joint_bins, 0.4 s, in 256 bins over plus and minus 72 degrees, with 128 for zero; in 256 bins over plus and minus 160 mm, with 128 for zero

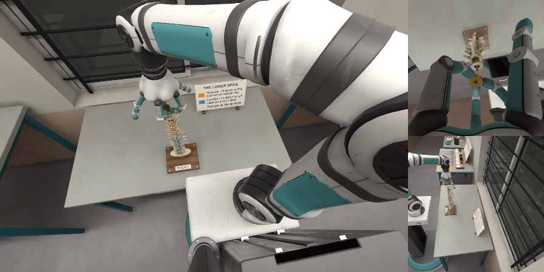R joints -39 -10 116 0 74 -165, 351 241 426, 0 0 -100, -91 -41 0, 21, tips 0 -18 132, 100 -33 140, 12 15 132, -11 15 132, -94 -30 143. Torso joints 653. Base. Camera 5 177 861, 47 -8 -88, -16 -99 0

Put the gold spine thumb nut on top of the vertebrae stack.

128 129 133 127 121 128 10 128 128 128 128 128 128 128 129 129 128 128 128 128 128 128 128 128 128 128
